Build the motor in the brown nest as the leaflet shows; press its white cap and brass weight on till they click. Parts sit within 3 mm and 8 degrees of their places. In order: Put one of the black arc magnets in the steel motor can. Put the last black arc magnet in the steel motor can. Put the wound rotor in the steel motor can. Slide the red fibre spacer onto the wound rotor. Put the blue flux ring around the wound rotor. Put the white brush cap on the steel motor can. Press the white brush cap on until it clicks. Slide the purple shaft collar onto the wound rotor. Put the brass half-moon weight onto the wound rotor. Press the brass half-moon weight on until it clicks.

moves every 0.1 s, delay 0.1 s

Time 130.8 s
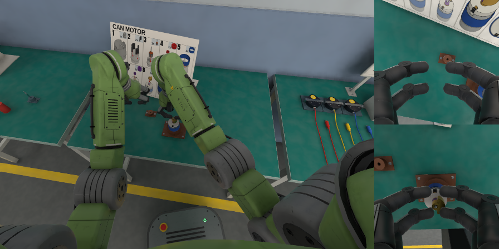C558 R487647356501600504598500483009t518487631i518511631m482511631r482489631e525604288 L448636367500593536600500501022t519519630i518481630m482481630r482519630e448610275

R500504499497500501500t500502498i500495498m500495498r500504498
R500505499t500502500i500500499m500499500r500500501
R501506499t500501500i500501500r500499500
R501507498m500502501
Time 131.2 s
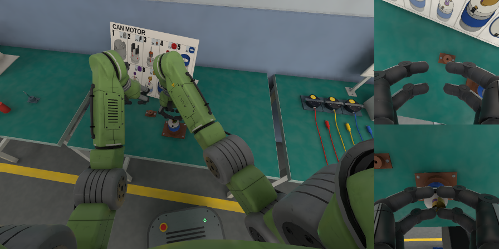C558 R486649355500600500598500483003t518490630i518508630m482508630r482491630e524603290 L448636367500593536600500501022t519519630i518481630m482481630r482519630e448610275

R502508498
R501510498r500499502
R501513499m500503503
R502515498r500499504
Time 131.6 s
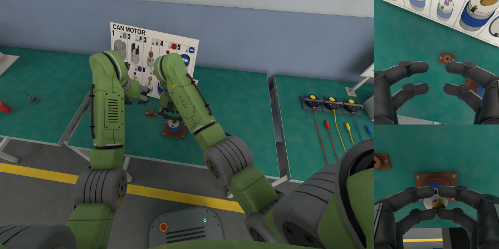C558 R486650356499600500598501483004t518490631i518510630m482509628r482491628e524604291 L448636368500593536600500501022t519519630i518481630m482481630r482519630e448610275

R502517498r500498505
R503520497m500503505
R503522497m500503506r500497506
R503525497m500502507r500496507
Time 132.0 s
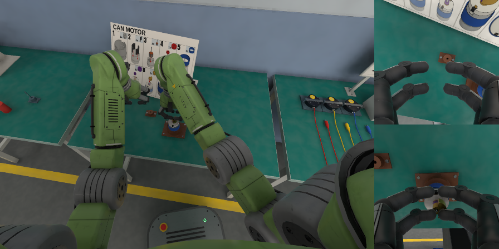C558 R486650357499600500598501483004t518490631i518510630m482510626r482491627e524604292 L448636368500593536600500501022t519519630i518481630m482481630r482519630e448610276

R503525497m500503509r500496508
Rm500503510r500496509
R503525497m500503511r500495510
Rm500504511r500495511
Rm500504512
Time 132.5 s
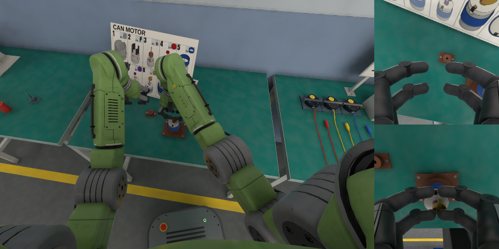C558 R486650357498600500598502483004t518490631i518510630m482509626r482491627e524604293 L447636368500593536600500501022t519519630i518481630m482481630r482519630e447610277

R503523497m500505512r500494511
R503518497r500494511
R503512497m500506511r500493511
R503506497m500507510
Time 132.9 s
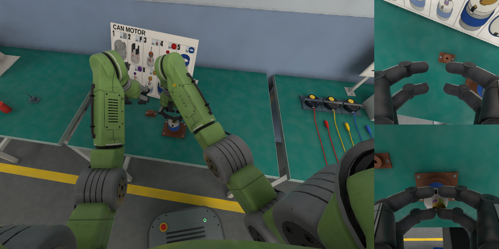C558 R486650357498600500598502483004t518490631i518510630m482508630r482491630e524604292 L447636368500593536600500501022t519519630i518481630m482481630r482519630e448610276

R503497497t500494500i500506500m500515508r500486508
R503487497502500499500t500488501i500511500m500524506r500478505
R504473498505500501500t500484500i500516500m500532502r500470501
R506459500507500503500t500483502i500518501m500524496r500478496
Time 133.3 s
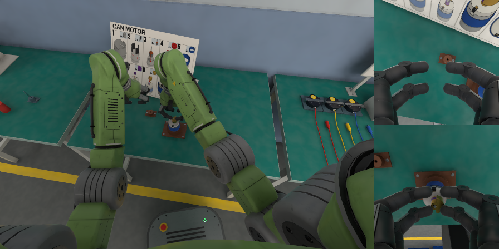C558 R487647355500600499598500482014t518484631i518515630m482518638r482481638e525602290 L448636368500593536600500501022t519519630i518481630m482481630r482519630e448609275

R510457501510500504500t500484506i500519509m500513501r500487502
R513462502512500506500t500485511i500516511m500506505r500494506
R513474503512500506500t500491509i500510510r500498507
R510486502509500504500m500500504
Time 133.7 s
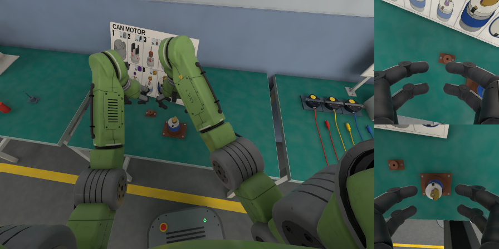C558 R490631356493599513598509483058t518463638i518537638m482541639r482459639e529599285 L448636367500593536600500500022t519519630i518481630m482481630r482519630e448610275

R506495501505500502500t500497502
Rt500499500
Rt500500499
hold
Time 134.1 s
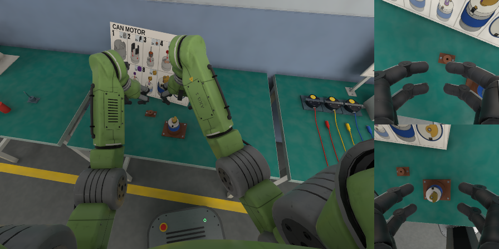C558 R493627357489597522598515484067t518458643i518541643m482542643r482459643e531601282 L448636368500593536600500501022t519519630i518481630m482481630r482519630e448610275

hold
Rt500500501
Rt500500501
hold
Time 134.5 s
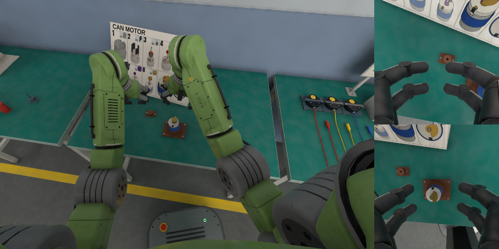C558 R493627357489597522598514484066t518459642i518541643m482541643r482459643e531601282 L448636367500593536600500501022t519519630i518481630m482481630r482519630e448610275

hold
hold
hold
hold
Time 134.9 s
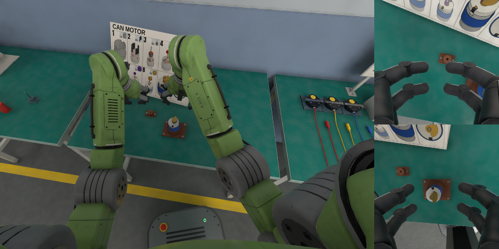C558 R493627357489597522598514484066t518459643i518541643m482541643r482459643e531601282 L448636367500593536600500501022t519519630i518481630m482481630r482519630e448610275

hold
